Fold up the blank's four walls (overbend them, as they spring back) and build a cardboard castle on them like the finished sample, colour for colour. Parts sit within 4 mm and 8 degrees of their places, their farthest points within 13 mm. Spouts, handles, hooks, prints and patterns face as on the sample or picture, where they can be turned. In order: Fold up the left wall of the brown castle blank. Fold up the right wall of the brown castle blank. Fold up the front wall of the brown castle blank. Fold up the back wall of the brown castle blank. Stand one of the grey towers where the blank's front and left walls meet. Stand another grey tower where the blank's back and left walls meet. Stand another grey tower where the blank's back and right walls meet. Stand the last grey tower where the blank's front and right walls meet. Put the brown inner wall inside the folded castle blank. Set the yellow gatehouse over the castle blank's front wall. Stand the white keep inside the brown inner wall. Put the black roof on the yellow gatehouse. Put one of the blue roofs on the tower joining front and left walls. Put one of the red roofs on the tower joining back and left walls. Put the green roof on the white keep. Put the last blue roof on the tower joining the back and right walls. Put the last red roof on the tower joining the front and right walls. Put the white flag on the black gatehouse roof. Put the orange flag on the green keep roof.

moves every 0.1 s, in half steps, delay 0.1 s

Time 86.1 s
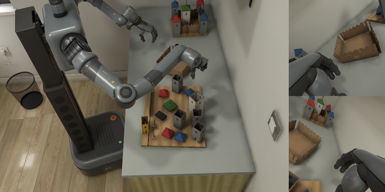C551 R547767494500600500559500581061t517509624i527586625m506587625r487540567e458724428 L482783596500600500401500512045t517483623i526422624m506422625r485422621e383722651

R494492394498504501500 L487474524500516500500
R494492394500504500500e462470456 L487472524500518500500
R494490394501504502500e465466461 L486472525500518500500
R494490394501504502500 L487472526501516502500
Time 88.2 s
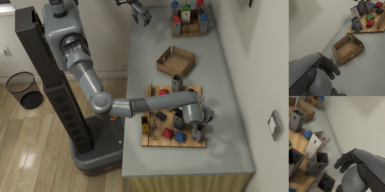C551 R542770422500600500566500575063t517507624i527587625m506587625r487540566e441715412 L473764614500600500415500552045t517484623i526422624m506422624r485422621e371691654

R501516502t500502500i500498500m500498500e501500502
R501526502t500506500i500497500m500497499
R500536503t500502500i500498500m500498500
R498540501t500507500i500496500m500496500
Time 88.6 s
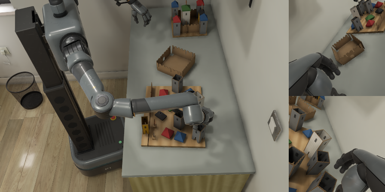C551 R542773422500600500566501575060t517509624i527585625m506585625r487540566e441716413 L473764614500600500415500552045t517484623i526422624m506422624r485422621e371691654

R499538498t500502500i500497500m500498500
R500530500t500503500
R501520502t500510499i500494500m500494499r500500498
R500510500t500499500i500499500m500499500r500500501
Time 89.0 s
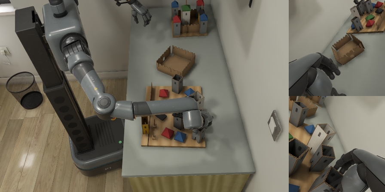C551 R542782422499600500566501575052t517514624i527582625m506582624r487540566e442720414 L473764613500600500415500552045t517484623i526422624m506422624r485422621e371691654

Rr500500501
Rt500494500
Rt500498500
Rt500503500i500497500m500497500
